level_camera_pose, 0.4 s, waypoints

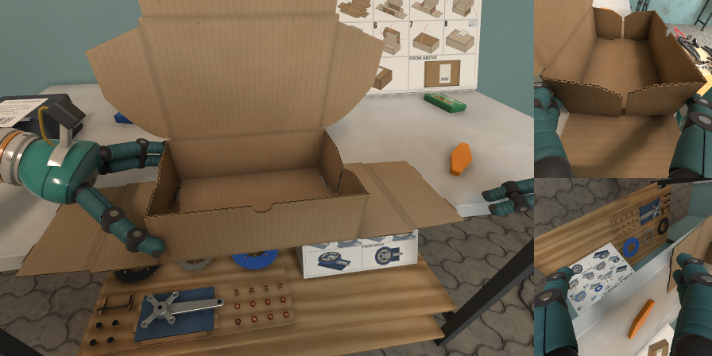R 359 269 231, -54 81 23, -82 -56 8, 126, tips 0 -75 145, 12 74 146, -12 74 147. L -126 223 248, 90 41 11, 12 0 -99, 126, tips 0 86 139, 12 -82 140, -12 -82 141. Base. Head -8 39. Camera 1045, 0 63 78, 100 0 0
R590567308446581523418444508126t500500500i500500500m500500500 L469556312590541511512500401126t500500500i500500500m500500500 B500500500 E500500

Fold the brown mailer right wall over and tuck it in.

R582577307447582523418444508126t500499500m500499500 L469557312590541510512500401126t500484507i500513505m500513505
